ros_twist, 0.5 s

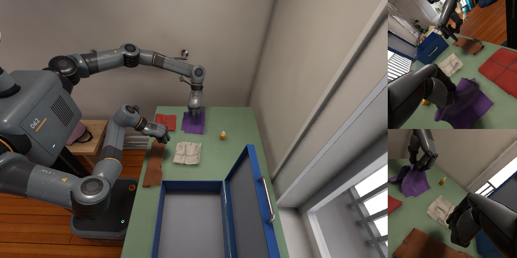R 478 93 104, 13 -1 -99, 99 -3 13, 0, tips 24 44 81, 24 48 124, 6 44 75, -13 40 67. L 610 294 90, 1 3 -100, 9 100 3, 0, tips 16 -34 125, 24 -51 125, 6 -52 125, -13 -48 121. Base. Camera 665 -450 825, -5 65 -76, 100 5 -2

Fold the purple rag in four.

right_twist: {linear: {x: 0.000, y: 0.000, z: 0.000}, angular: {x: 0.00, y: 0.00, z: 0.00}}
right_gripper: {position: 0.000}
right_thumb: {thumb_x: 0.000, thumb_y: 0.000, thumb_z: 0.000}
right_index: {index_x: 0.000, index_y: 0.000, index_z: 0.000}
right_middle: {middle_x: 0.000, middle_y: 0.000, middle_z: 0.000}
right_ring: {ring_x: 0.000, ring_y: 0.000, ring_z: 0.000}
left_twist: {linear: {x: -0.002, y: 0.053, z: 0.062}, angular: {x: 0.09, y: -0.01, z: 0.06}}
left_gripper: {position: 0.000}
left_thumb: {thumb_x: 0.000, thumb_y: 0.000, thumb_z: 0.000}
left_index: {index_x: 0.000, index_y: 0.000, index_z: 0.000}
left_middle: {middle_x: 0.000, middle_y: 0.000, middle_z: 0.000}
left_ring: {ring_x: 0.000, ring_y: 0.000, ring_z: 0.000}
cmd_vel: {linear: {x: 0.000, y: 0.000}, angular: {z: 0.000}}
